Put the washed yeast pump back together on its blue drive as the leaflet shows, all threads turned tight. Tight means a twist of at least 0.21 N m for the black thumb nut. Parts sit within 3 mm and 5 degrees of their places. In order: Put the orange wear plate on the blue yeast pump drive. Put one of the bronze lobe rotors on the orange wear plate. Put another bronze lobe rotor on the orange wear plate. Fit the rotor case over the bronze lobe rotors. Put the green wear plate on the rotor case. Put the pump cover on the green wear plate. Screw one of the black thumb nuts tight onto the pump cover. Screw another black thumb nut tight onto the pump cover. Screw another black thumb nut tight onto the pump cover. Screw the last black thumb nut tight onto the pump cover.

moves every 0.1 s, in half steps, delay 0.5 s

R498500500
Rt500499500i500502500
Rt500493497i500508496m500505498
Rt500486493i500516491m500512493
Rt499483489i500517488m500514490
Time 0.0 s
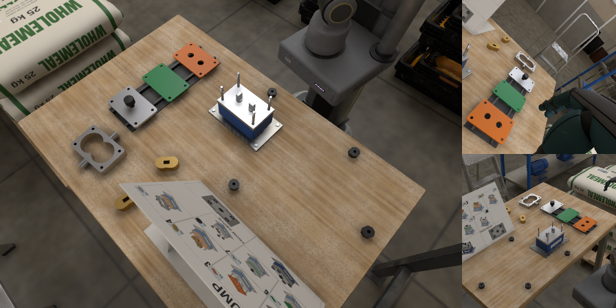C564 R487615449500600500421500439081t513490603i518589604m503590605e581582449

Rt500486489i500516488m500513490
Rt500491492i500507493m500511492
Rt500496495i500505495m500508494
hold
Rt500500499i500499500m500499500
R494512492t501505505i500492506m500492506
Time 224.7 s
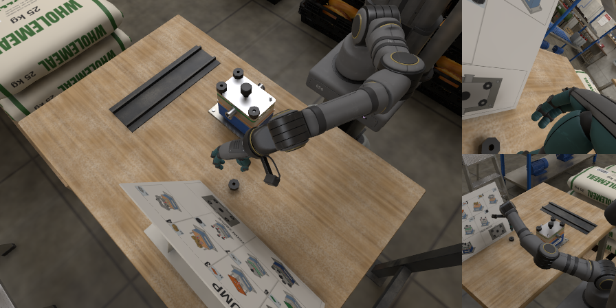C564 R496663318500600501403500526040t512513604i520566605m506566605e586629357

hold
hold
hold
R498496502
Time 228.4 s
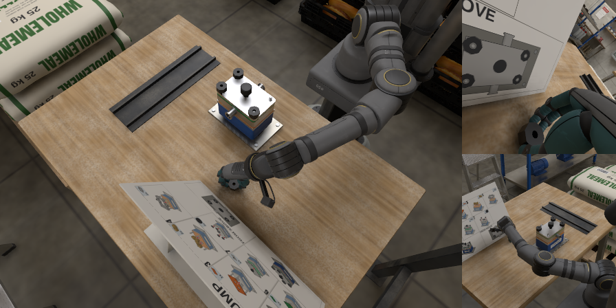C564 R497683316500600500404500529024t513521604i520558605m506558605e588638355

hold
R500480500
R500462502500498500500
R500446506500492500500
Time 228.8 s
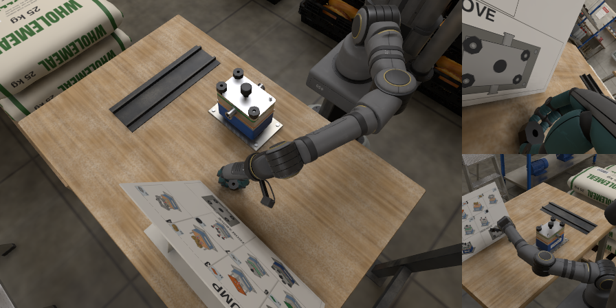C564 R497683316500600500404500529023t513522604i520558605m505557604e588638355

R502446510500484500500
R507448514500472500500
R509454518500462500500
R509458522500458500500t500510498i499494499m501496499
R511458526500456500500t500511497m501495499e535444519
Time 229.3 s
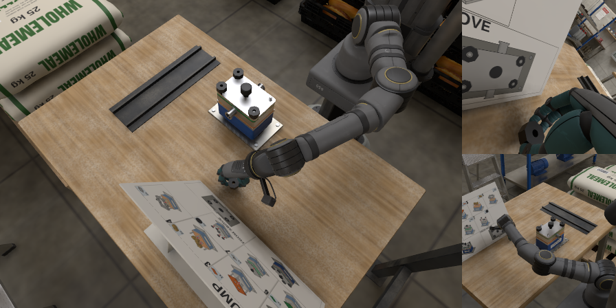C564 R497679316500600500404500528023t513522604i520558605m505557604e588637355

R513458528500456500500t501513497i499493499e529442523
R513458530500456500500e523438529
R513460530500456500500i499493498e515436533
R511462528500456498500
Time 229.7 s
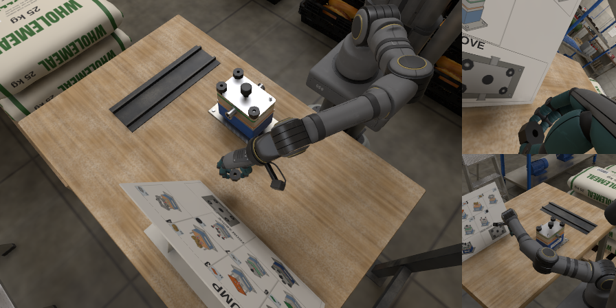C564 R498670318500600500401500510023t513522604i520558605m505557604e592629356

R511464526502456500500
R511466526502456500500
R511466526500456500500
R511464526500458498500t501508498i499495499m500496499
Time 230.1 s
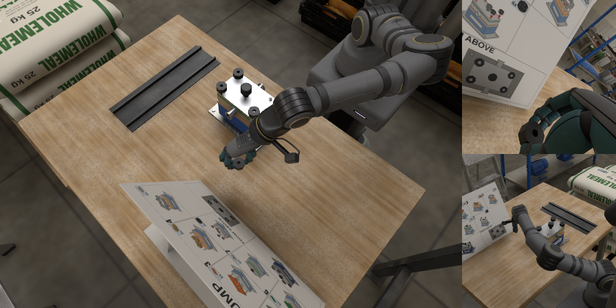C564 R500663323500600500402500482022t512523604i520558605m506557605e598618360

R511466526500458498500
R511466526500456500500
R511468528500456500500t502508498
R511470528500456500500e482464547
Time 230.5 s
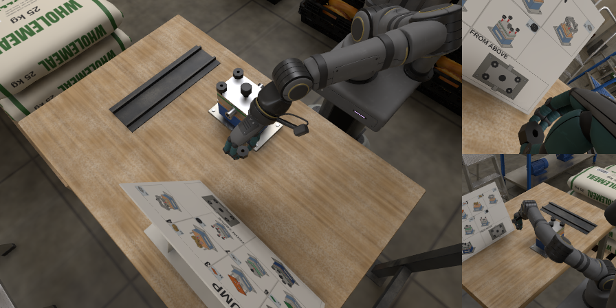C564 R503656328499600500410500456022t512523604i520558605m506557605e599607368

R511474530500456500500e482470543
R513478530500456498500e482474541
R515480531500456498500e480478541
R515482533500456498500e481482539
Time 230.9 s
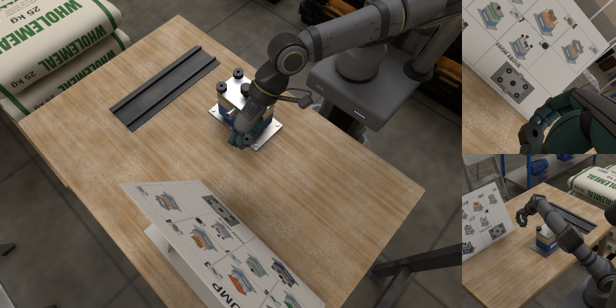C564 R505650332500600500426500433023t512522604i520558605m506557605e596597377

R515486535500456500500e481486535
R515488535500456500500e481488529
R515492535500456500500e483490525
R517494537500456498500e483494521
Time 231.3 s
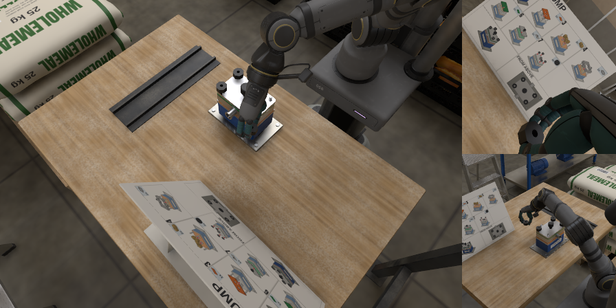C564 R508646338500600500447500415023t513522604i520558605m506557605e593591386

R518496539500456498500e485496517
R518498539500458498500e484498513
R518498539500458500500t501511497m499496498e486500509
R520500539500456500500t501509498
